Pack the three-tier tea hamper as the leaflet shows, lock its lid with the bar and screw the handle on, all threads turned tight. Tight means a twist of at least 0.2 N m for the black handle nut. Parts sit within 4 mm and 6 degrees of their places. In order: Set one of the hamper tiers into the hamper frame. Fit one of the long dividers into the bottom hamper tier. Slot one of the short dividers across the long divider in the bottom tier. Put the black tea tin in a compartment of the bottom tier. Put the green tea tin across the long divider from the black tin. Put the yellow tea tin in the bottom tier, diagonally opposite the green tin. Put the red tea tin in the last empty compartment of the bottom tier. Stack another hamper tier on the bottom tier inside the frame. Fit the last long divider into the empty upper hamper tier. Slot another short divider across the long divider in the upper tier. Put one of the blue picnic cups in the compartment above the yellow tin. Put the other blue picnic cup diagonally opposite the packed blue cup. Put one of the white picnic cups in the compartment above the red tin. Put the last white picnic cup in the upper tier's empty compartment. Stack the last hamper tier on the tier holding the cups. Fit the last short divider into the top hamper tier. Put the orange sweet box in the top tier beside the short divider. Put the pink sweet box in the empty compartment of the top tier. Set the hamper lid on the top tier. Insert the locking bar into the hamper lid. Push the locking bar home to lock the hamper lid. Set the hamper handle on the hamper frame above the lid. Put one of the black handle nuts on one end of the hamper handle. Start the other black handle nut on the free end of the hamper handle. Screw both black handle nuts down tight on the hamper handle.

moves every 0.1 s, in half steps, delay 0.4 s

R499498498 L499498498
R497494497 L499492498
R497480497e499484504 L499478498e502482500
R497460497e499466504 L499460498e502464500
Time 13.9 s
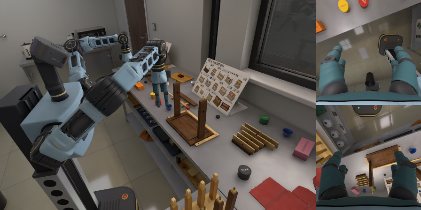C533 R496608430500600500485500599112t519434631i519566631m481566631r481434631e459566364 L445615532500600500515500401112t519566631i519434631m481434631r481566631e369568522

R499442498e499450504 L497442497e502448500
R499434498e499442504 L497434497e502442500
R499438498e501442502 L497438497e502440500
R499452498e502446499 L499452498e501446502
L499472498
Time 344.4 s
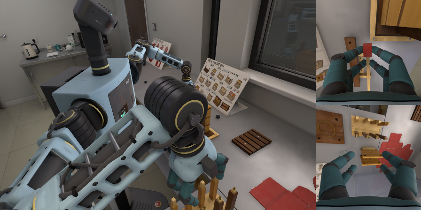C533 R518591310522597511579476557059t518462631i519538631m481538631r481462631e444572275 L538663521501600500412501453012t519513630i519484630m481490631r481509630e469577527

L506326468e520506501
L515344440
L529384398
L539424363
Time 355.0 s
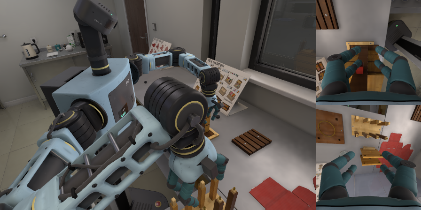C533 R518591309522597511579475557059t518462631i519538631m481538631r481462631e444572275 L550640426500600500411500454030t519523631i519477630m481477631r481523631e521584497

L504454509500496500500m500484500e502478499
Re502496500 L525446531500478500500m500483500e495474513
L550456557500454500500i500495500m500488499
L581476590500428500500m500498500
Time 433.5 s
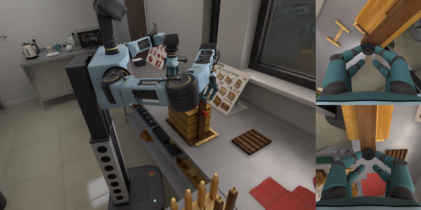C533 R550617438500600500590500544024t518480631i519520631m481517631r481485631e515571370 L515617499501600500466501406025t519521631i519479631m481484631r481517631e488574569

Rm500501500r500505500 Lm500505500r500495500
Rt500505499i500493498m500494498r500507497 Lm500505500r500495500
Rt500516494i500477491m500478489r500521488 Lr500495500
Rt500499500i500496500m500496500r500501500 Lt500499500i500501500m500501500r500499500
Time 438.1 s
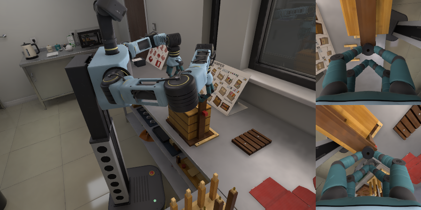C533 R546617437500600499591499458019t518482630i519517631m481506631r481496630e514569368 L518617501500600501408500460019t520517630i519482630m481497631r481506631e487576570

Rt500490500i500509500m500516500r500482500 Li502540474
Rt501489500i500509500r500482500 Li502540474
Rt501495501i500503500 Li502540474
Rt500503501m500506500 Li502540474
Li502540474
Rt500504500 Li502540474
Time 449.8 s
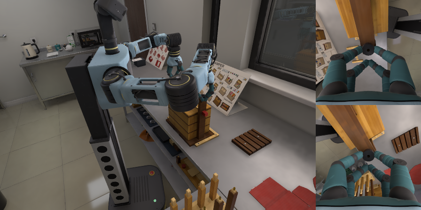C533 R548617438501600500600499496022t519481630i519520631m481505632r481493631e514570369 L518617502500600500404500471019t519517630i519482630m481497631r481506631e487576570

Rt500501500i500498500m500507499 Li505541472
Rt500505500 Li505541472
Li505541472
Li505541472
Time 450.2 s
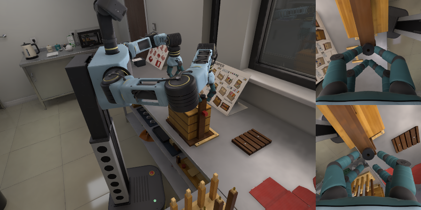C533 R548617437501600500600499496041t519471631i519528631m481520632r481479632e514570369 L518617502500600500404500471019t519517630i519482630m481497631r481506631e487576570

R498498500500496500500 Li505541472
R500498500500476500500 Li505541472
R504498501500456500500 Li505541472
R504500501500456500500 Li505541472
Li505541472
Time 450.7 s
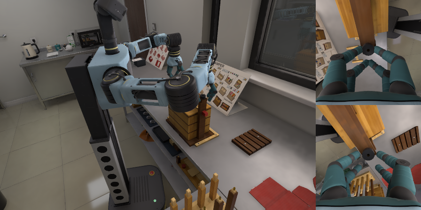C533 R548617437501600500600499496035t519474631i519526631m481525631r481475631e514570369 L518617502500600500404500471019t519517630i519482630m481497631r481506631e487576570

Li505541472
Li505541472
Li505541471
Li505541471
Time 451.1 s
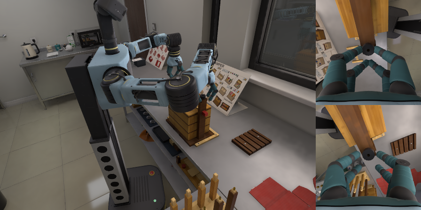C533 R549617437501600500599499512034t519475631i519525631m481525631r481475631e514571369 L518617502500600500404500471019t519517630i519482630m481497631r481506631e487576570

Rt500505500i500496500m500495500r500506499 Li505541471
Li505541472
Ri500496500r500506500 Li505541472
Rt500505500i500496500m500495500r500505500 Li505541471
Ri500496500m500495500r500504500 Li505541471
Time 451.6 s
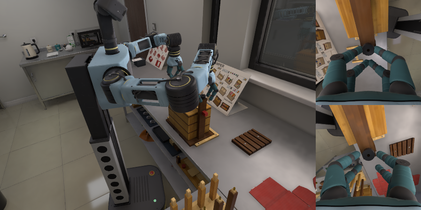C533 R549617438501600500598499518034t519475631i519525631m481525631r481475631e514571369 L518617502500600500404500471019t519517630i519482630m481497631r481506631e487576570

Rt500502500i500496500r500505500 Li505541471
Rt500499500i500501500m500495500r500505500 Li505541471
Ri500501500m500495500 Li505541471
Rr500505500 Li505541471
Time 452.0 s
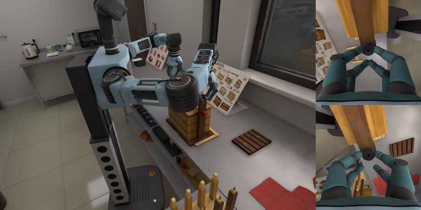C533 R549617437501600500598499518024t519480631i519521631m481519631r481482631e514571369 L518617502500600500404500471019t519517630i519482630m481497631r481506631e487576570

Rm500495500r500505500 Li505541471
Rm500495500r500505500 Li505541471
Rr500505500 Li505541471
Rm500495500r500505500 Li505541471
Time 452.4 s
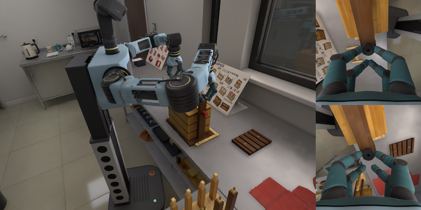C533 R549617437501600500598499518026t519480631i519521631m481514631r481487631e514571369 L518617502500600500404500471019t519517630i519482630m481497631r481506631e487576570

Rm500495500r500504500 Li505541471
Rt500506498i500492498m500493497r500507497 Li505541471
Rt500517494i500475490m500478487r500522487 Li505541471
Rt500527487i500462478m500466474r500535473 Li506541471
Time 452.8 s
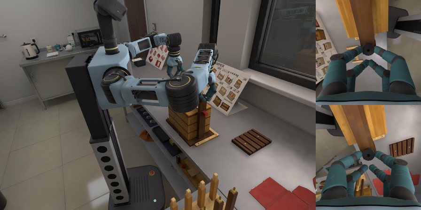C533 R549617437501600500598499518026t519480631i519521631m481509631r481492631e514571369 L518617502500600500404500471019t519517630i519482630m481497631r481506631e487576570

Rt500528485i500459474m500464470r500537469 Li506541471
R498498500500504500500 Li506541471
R494498499500524500500r500536470 Li506541471
R492496498500542500500 Li506541471
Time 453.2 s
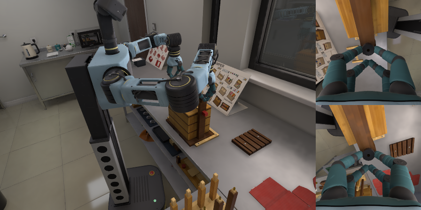C533 R549617437501600500598499518020t519483630i519518631m481505630r481495630e514571369 L518617502500600500404500471019t519517630i519482630m481497631r481506631e487576570

R492496498500542500500m500465471 Lt499476488i506541471
Li506541471
R496498499 Li506541471
R497498495 Li506541471
Li506540472
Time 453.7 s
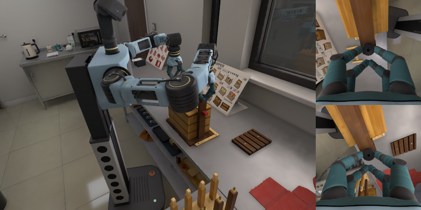C533 R548617437501600500600499506019t518483630i519519631m481505630r481495630e514571369 L518617502500600500404500471019t519517630i519482630m481497631r481506631e487576570

R497498495500502500500 Li506540472
Li506540472
Li506540472
R498498493500504500500 Li506540472
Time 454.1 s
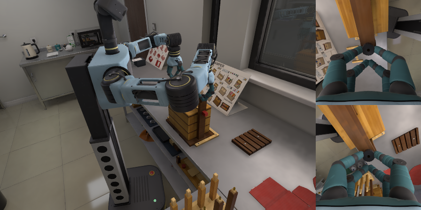C533 R548617438500600500600500498018t519484630i519518631m481505630r481495630e514571369 L518617502500600500404500471019t519518630i519482630m481497631r481506631e487576570

R495498495500514500500e498492500 Li506540472
R493498494500526500500 Li506540472
R493498494500536500500 Li506540472
R491498494500538500500t500525487i500460474 Li506540472
R493498494500530500500 Li506540472
Li506540472
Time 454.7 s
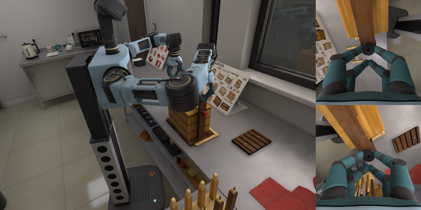C533 R548617438500600500600500494018t519484629i519518631m481505630r481495630e514571369 L518617502500600500404500471019t519518630i519482630m481497631r481506631e487576570

Li506540472
L497496497t499474488i506540472
Rt499522489 Li506537474
Li506536475
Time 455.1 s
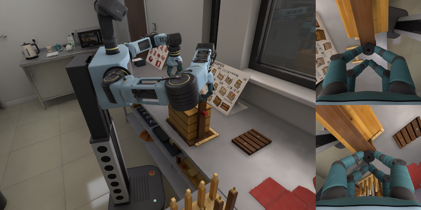C533 R547617439501600500597499477017t519484629i519517630m481505630r481495630e514570369 L518617502500600500404500471019t519518630i519482630m481497631r481506631e487576570

Rt499513493i500473481m500463470r500538469 Lt502477488i500528482
Rt499512494 Lt502484491i500518489r500460468
Rt499492507i500505505m500499501r500500501
Ri500509504 Lt501505504i500489509m500499500r500498500
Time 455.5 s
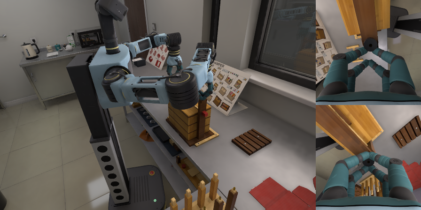C533 R548617440501600500597499474000t520497624i519506626m481505630r481495630e514570369 L518617504500600500404500471000t517509627i519498623m481497631r481506631e487576570

Rt499494506 Lt501504504
Rt499498501i500498500m500494497r500506497 Lt501503504i500491508r500498500
Rt500511494i500478490m500478487r500522487 Lt501502503i500497504
Rt500521487i500464478m500466475r500535474 Lt502500502i500495502
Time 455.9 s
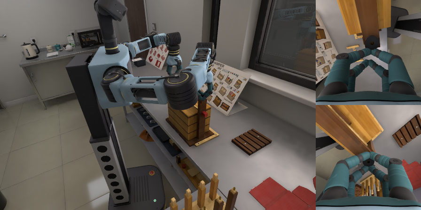C533 R547616439501600500597499474000t519495627i519508629m481506631r481494631e514570369 L518617504500600500404500472000t517508627i519500622m481496631r481506631e487576570

Rt500524485i500460472m500462469r500539468 Lt502498501
Ri500465474
Rt499516490i500467475 Lt502497501
Rt499494505i500501502m500500501r500501500 Lr500498499
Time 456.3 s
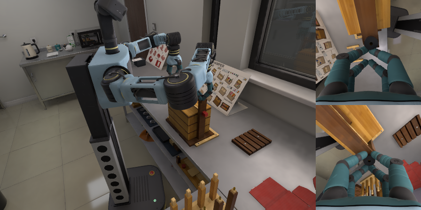C533 R547617440501600500597499474000t519495628i519509629m481505631r481495631e514570369 L518616504500600500404500472000t516508630i519493630m481493632r481507632e487576570

R495500486i500500502 Lt502503501i500495501m500497500r500504500
R496502491t499493506i500499502 L502502484t503514501i500488501m500486500r500514500
R496504493t499495505i500497501 L502500484t503519500i500484500m500479499r500521499
R497504497t499495503i500496498m500492497r500507497 Lt503522500i500486500m500481499r500519499
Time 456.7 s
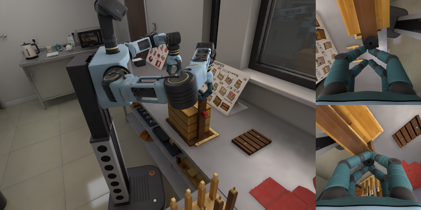C533 R547617440501600500597499474000t520500625i519507629m481504630r481495631e514570369 L518616504500600499404500472002t516507631i519489631m481493632r481507632e487576570

R498506500t499506497i500478488m500476487r500524487 L500498484t503520499
R499506498t498517489i500464474m500464473r500536474 Lt502511499
R496504499t498521485i500459467m500459465r500541466 Lt501502500
R494504501t498520486i500460468m500461466r500539467 Lt500497501
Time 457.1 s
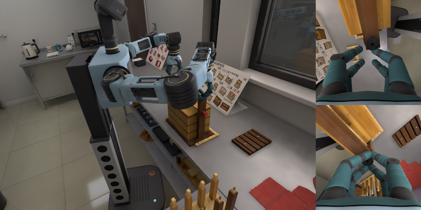C533 R547616440501600500597499474000t520500628i519509632m481507632r481493632e514570369 L518616503500600500404500472025t516519631i519477631m481480632r481520632e487576570

R494502501m500461467
R494500499
R494500499
R494500501t499518488
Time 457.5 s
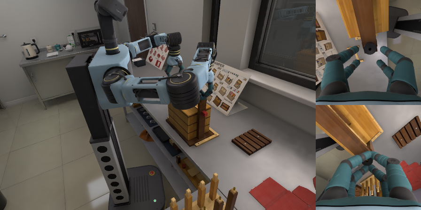C533 R548617441501600501597500474000t520501627i519509632m481505631r481495631e515569371 L519616502500600500404500472045t519533631i519471631m481472631r481529631e487576569

R496500501
R496500501
R496500501
hold
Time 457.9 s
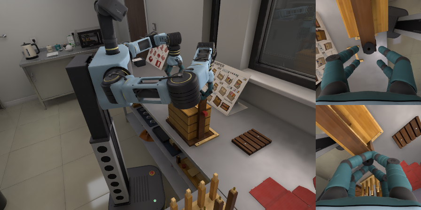C533 R548617441501600500597499474000t520501626i519509632m481505631r481495631e515569372 L518616502500600500404500472042t519529631i519471631m481471631r481529631e487576570

hold
R495500503
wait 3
Rt499515490i500463472m500465472r500535472
Rt499499499i500482488m500485488r500515488
Rt499480504i500507498m500511499r500489499
Rt499477505i500519500m500521500r500479500
Rt499474505i500520501
Rt499482502i500516501r500483501
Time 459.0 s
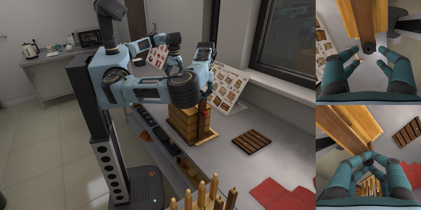C533 R548617442501600500597499474000t520501626i519509632m481505631r481495631e516569373 L518616501500600500404500472042t519529631i519471631m481471631r481529631e487576570

Rt500492500r500492500
Rt500498500i500502500r500497500
R499500494500498500500t500501500
R496500485500496500500
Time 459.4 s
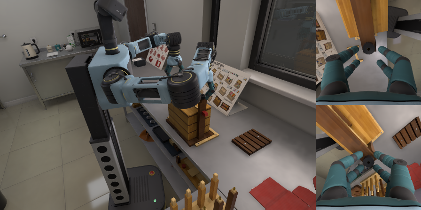C533 R548617442500600500597500474028t519478631i519522631m481522631r481478631e516569373 L518616502500600500404500472042t519529631i519471631m481471631r481529631e487576570

R493500478500494500500
R490498473500492500500
R492498475500492500500
hold
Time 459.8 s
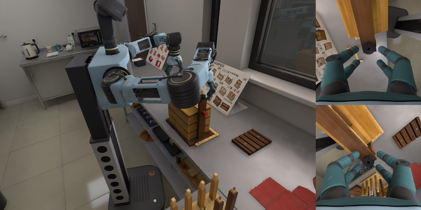C533 R548617442500600500597500475036t519473631i519526631m481526631r481473631e516569373 L518616502500600500404500472042t519529631i519471631m481471631r481529631e487576570

hold
R499500498
hold
hold
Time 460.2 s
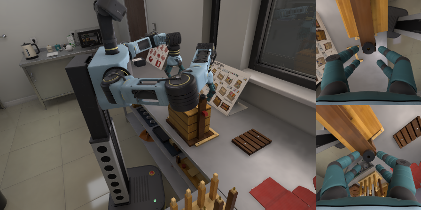C533 R547617438500600500598500479036t518474631i519526631m481526631r481473631e514570369 L518616502500600500404500472042t519529631i519471631m481471631r481529631e487576570

hold
hold
R499500498
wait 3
Rt500504500i500496500m500494499r500505500
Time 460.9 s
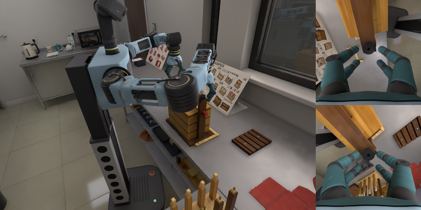C533 R547617437500600500598500479036t518474631i519526631m481526631r481473631e514570369 L518616502500600500404500472042t519529631i519471631m481471631r481529631e487576570

hold
Rt500504500i500496500m500495500
Rt500504500i500496500m500496500r500505500
Rt500504500i500496500m500496500r500505500
Rt500504500i500496500m500495500
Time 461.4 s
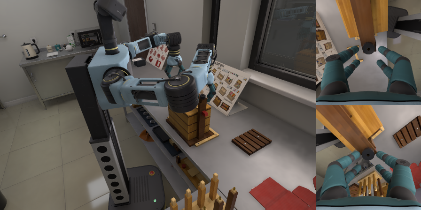C533 R547617437500600500598500479033t518475631i519524631m481524631r481475631e514570369 L518616502500600500404500472042t519529631i519471631m481471631r481529631e487576570

Rt500499500i500496500r500505500
Rt500499500i500501500m500496500r500505500
Rm500496500
Rm500496500r500505500
Rm500496500r500505500
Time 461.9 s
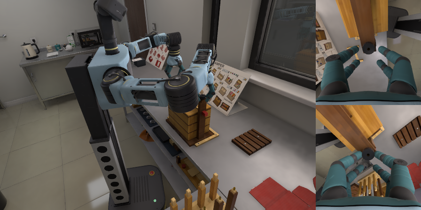C533 R547617437500600500598500479024t518480631i519520631m481518631r481481631e514570369 L518616502500600500404500472042t519529631i519471631m481471631r481529631e487576570

Rm500496500
Rm500496500r500505500
Rm500496500r500505500
Rm500496500
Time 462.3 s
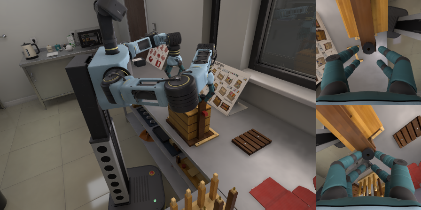C533 R547617437500600500598500479026t518479631i519521631m481514631r481486631e514570369 L518616502500600500404500472042t519529631i519471631m481471631r481529631e487576570

Rm500496500r500504500
Rt500501500i500499500m500499500r500501500
Rt500512496i500483494m500484492r500516492
Rt500505500i500496500m500497500r500503500
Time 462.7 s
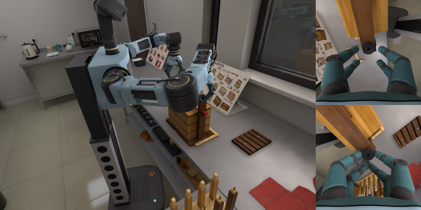C533 R547617437500600500598500479026t518479631i519521631m481509631r481492631e514570369 L518616502500600500404500472042t519529631i519471631m481471631r481529631e487576570

Rt500503499i500496499m500495498r500505498
Rt500513495i500480492m500480489r500520488
Rt500523489i500465481m500466476r500534475
R498498500500502500500t500527486i500460475m500462469r500538469
R496498501500516500500t500527486
R494498501500528500500i500461475r500537469
R494498501500528500500
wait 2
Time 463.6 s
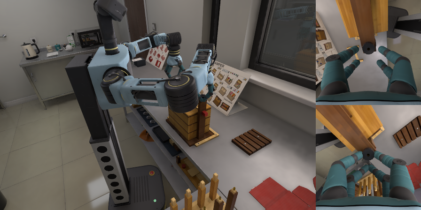C533 R547617437500600500598500479019t518482630i519518630m481505631r481496630e514570369 L518616502500600500404500472042t519529631i519471631m481471631r481529631e487576570

hold
hold
hold
hold
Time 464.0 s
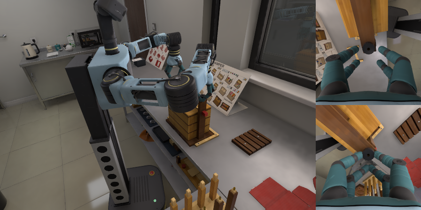C533 R546617437500600500595500468019t518482630i519518630m481505631r481496630e514570369 L518616502500600500404500472042t519529631i519471631m481471631r481529631e487576570

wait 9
R496498499500506500500t501526487i499461474 L495502497500486500500t500499500i500502500m500501500r500498500
R496498499500510500500 L493506494500476500500t500492498i500512497m500512498r500488498
L493506494500476500500t500496500i500504500m500504500r500496500
Lt500491498i500514497m500513497r500487497
Lt500501501i500497501m500498501r500502501
Lm500497501r500503501
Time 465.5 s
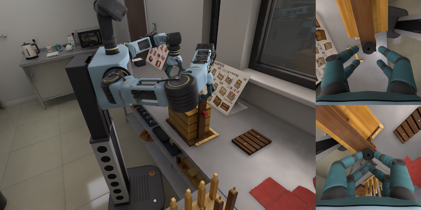C533 R546617437500600500594500466019t518482630i519518630m481505631r481496630e514570369 L518616502500600500404500471042t519529631i519471631m481471631r481529631e487576570

Li500494501
Li500497501
Ri499460474 Li500499500
Ri499460474
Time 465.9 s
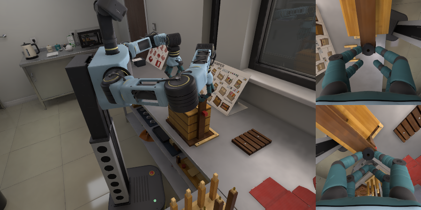C533 R546617437500600500593500463019t518482630i519518630m481505631r481496630e514570369 L518617501500600500408500461026t519522630i519480630m481481629r481519630e487576569

Ri499460474
Ri499460474
Ri499460474
Ri499460474
Ri499460474
Ri498460474
Ri498460474
Ri498460474
Ri498460474
Ri498460473
Ri498460473
Ri498460473
Ri498460473
Rt501515494i499476489m500477486r500523486 L496490499
R498496500t500501499i500498499m500498499r500502499 L494468501
Rt500498500i500502500m500502500r500498500 L475450510
Rt500496500i500504500m500504500r500496500 L439442532
Rt500491500i500509500m500513500r500487500 L408448550
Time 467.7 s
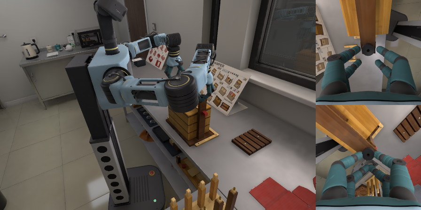C533 R546617437500600500593500463019t518482630i519518630m481505631r481496630e514570369 L518617501500600500408500461034t519525631i519475631m481475631r481525631e487576569

Rt501488500i500512500m500519500r500481500 L393460559
R496488499i500506500r500482500 L407474552
R495468495t501499501i500501500e496482499 L438486534
R497452470500498500500t500504501
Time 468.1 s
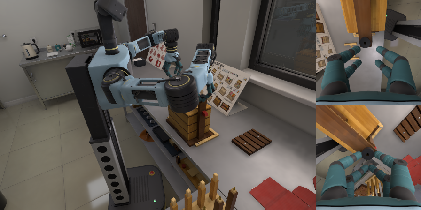C533 R546617437500600500593500463026t518478630i519521631m481508631r481492631e514570369 L513610503501600500408500461034t519525631i519475631m481475631r481525631e485574571

R495446429
R490450395
R486462379
R486472396
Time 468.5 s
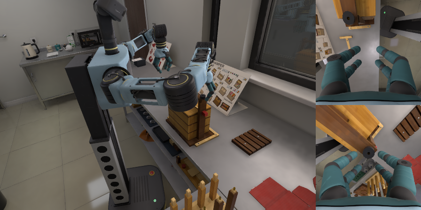C533 R546614437500600500593500463043t519469631i519528631m481526631r481474631e514569368 L500606511501600500408501461034t519525631i519475631m481475631r481525631e474573579

R490484432
hold
hold
hold
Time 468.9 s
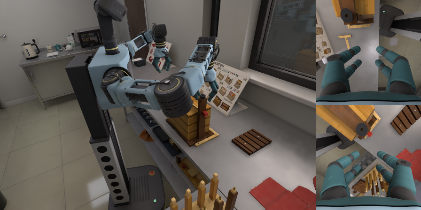C533 R545607423500600500593500464038t518473631i519527631m481527631r481473631e507568360 L500606511500600500408500461034t519525631i519475631m481475631r481525631e473573579

hold
hold
hold
hold
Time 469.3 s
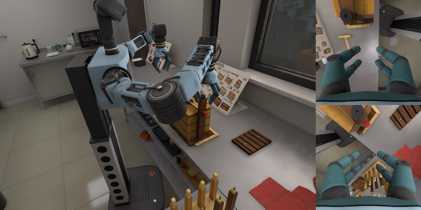C533 R544606417500600500593500464038t518473631i519527631m481527631r481473631e503569355 L500606511500600500408500461034t519525631i519475631m481475631r481525631e473573579

hold
hold
hold
hold
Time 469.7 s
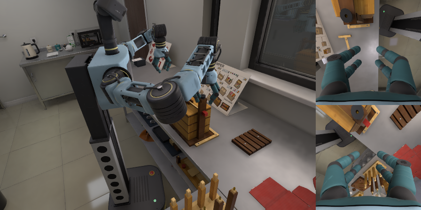C533 R544606416500600500593500463038t518473631i519527631m481527631r481473631e503569355 L500606511500600500408500461034t519525631i519475631m481475631r481525631e473573579

hold
hold
hold
hold
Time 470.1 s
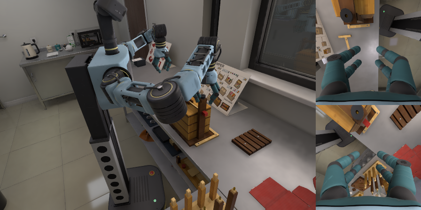C533 R544606416500600500593500463038t518473631i519527631m481527631r481473631e503569355 L500606511500600500408500461034t519525631i519475631m481475631r481525631e473573579

hold
hold
hold
hold
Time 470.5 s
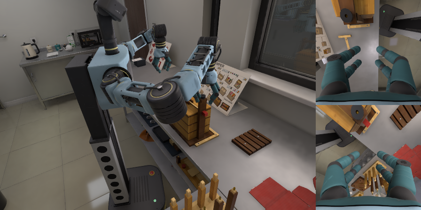C533 R544606416500600500593500464038t518473631i519527631m481527631r481473631e503569355 L500606511500600500408500461034t519525631i519475631m481475631r481525631e473573579

done
